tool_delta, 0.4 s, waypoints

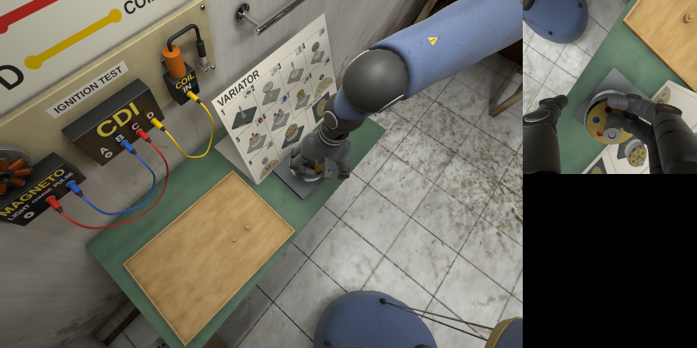R 165 656 293, -1 100 0, -99 -1 16, 66, tips 0 -83 178, 15 6 159, -15 6 159. Base. Camera 750, 3 92 39, 100 -4 0

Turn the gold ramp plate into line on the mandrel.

R500500499500499506515t500507499i500521501m500521502
